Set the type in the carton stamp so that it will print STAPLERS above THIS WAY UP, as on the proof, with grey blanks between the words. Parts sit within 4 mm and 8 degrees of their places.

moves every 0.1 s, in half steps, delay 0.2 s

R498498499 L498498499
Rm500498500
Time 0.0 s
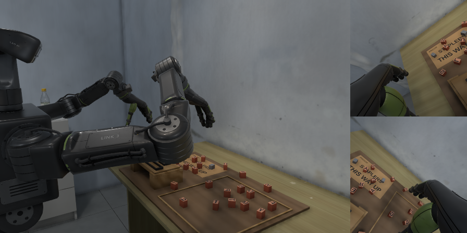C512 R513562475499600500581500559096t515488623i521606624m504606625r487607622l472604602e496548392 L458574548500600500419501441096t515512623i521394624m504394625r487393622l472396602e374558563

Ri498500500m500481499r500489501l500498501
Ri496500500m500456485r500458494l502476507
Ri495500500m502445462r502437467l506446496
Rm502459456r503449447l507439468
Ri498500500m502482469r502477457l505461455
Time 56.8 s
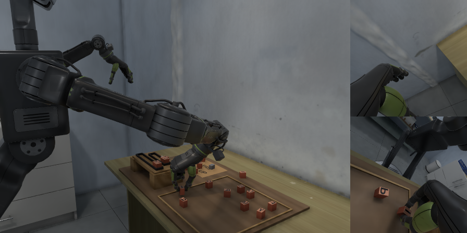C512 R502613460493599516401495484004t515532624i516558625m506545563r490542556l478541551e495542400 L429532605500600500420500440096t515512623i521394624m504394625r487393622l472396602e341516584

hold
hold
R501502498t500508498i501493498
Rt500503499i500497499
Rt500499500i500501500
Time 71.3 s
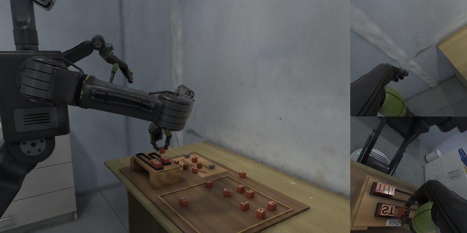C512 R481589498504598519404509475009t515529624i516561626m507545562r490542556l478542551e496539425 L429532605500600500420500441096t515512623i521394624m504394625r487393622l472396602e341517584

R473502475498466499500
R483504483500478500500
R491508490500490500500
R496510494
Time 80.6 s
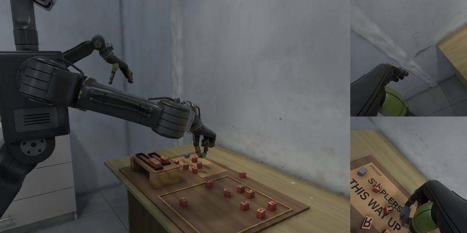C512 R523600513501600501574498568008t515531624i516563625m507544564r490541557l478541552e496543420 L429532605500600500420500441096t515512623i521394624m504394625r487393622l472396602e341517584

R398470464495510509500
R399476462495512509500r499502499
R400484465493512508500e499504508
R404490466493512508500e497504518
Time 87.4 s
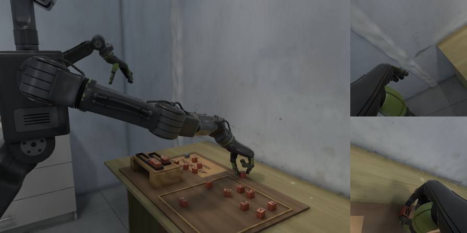C512 R562614494505600501600495504012t516528625i515566625m507544574r490540566l478539560e492547432 L429532605500600500420500441096t515512623i521394624m504394625r487393622l472396602e340517584

Rt500504499i500497499
Rt500508497i501493497m500500498r500500498l500500498
Rt501510496i502490496m500500497r500500497l501500497
hold
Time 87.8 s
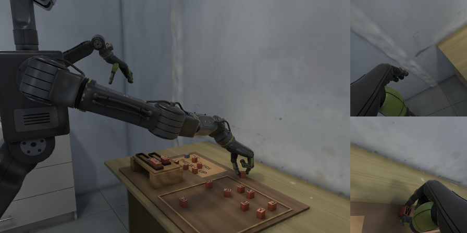C512 R562614494505600501600495504008t515531625i515564626m507544574r490540566l478539560e492547432 L429532605500600500420500441096t515512623i521394624m504394625r487393622l472396602e340517584

R499492497t501511497i501490498m500500497r500500497l501501497
R499484497m500500497r500500497
R499478497m500500497l500500498
R496474499m500500497r500500497l500500498
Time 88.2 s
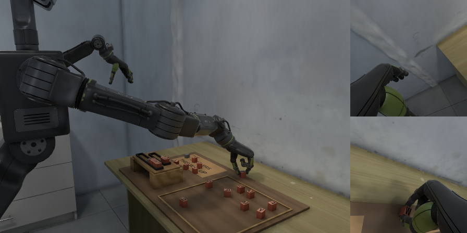C512 R562614494505600501600495504007t515532624i515564625m507544570r490540562l479540556e492547432 L429532605500600500420500441096t515512623i521394624m504394625r487393622l472396602e341517584

R488472498499498502500
R477470498499496502500m500500497r500501497l500501498
R460468500499494502500e511484470
R438466500501490503500m500500497l500501498
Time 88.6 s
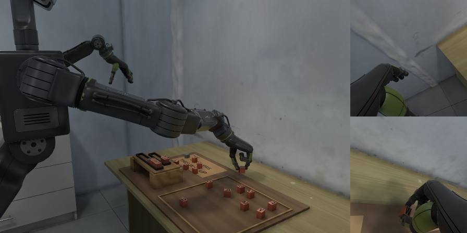C512 R560608494505600500600495506007t515532624i515564625m507544567r490540558l479540553e494545428 L429532605500600500420500441096t515512623i521394624m504394625r487393622l472396602e340517584

R416468501500486504500t501510497m500500497r499501499
R399470503500484506500
R392470504497484507500
R390470504497482507500m499501500r500502499
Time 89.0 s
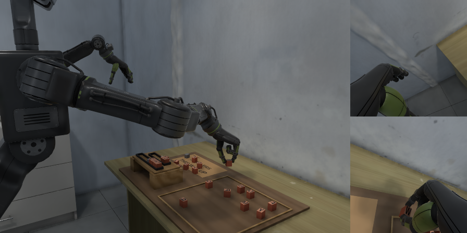C512 R543601496503600501599497515007t515532624i515564625m507544563r490542557l478541552e496543417 L429532605500600500420500441096t515512623i521394624m504394625r487393622l472396602e340516584

R391470506497482507500e503492486
R392474504497482507500e503490493
R390476504497482507500e501498498
R392478504499484508500e500502506
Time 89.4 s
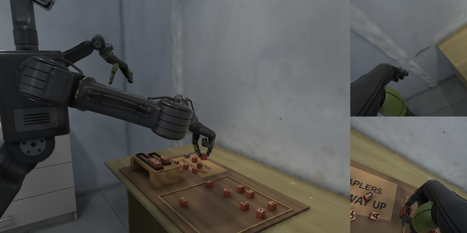C512 R519594497498600499596502528008t515532624i515564625m506545563r490543556l478541551e496541413 L429532605500600500420500441096t515512623i521394624m504394625r487393622l472396602e340516584

R389482505497482507500e500504513
R389486505497482507500e498504523
R389494505497482507500e495508530
R395498506498482506500
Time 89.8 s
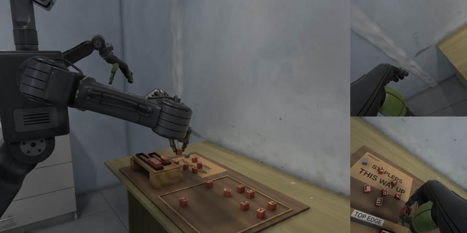C512 R495590499494600498591507540008t515532624i515564625m506545563r490543556l478541551e496542415 L429532605500600500420500441096t515512623i521394624m504394625r487393622l472396602e341517584

R411502505496486505500
R431504502497490503500
R452506501499492504500
R470504500499494502500
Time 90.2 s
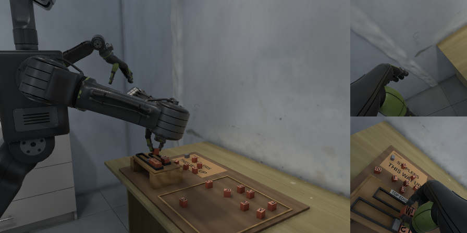C512 R476590500491599495586510549008t515532624i515564625m506545563r490543556l478541551e494545422 L429532605500600500420500440096t515512623i521394624m504394625r487393622l472396602e341516584

R486502497
hold
hold
hold
